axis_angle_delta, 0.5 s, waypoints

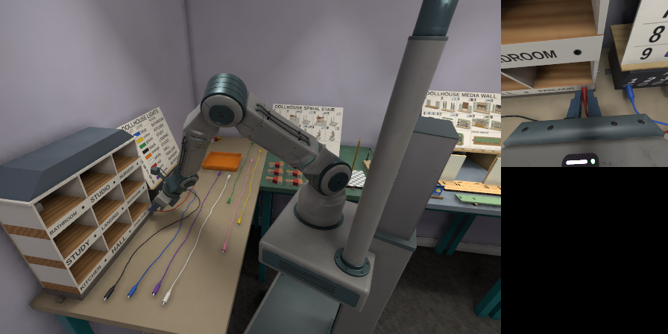R 617 236 848, 63 25 -74, 37 -93 0, 11. Base. Camera -57 652 1426, 45 -75 -49, -86 -52 2

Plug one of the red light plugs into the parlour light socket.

position: -0.2 -0.1 0.0; rotation: 0.38 -0.84 -0.38 1.3; gripper: 2.6
base: 0.1 0.0 0.0
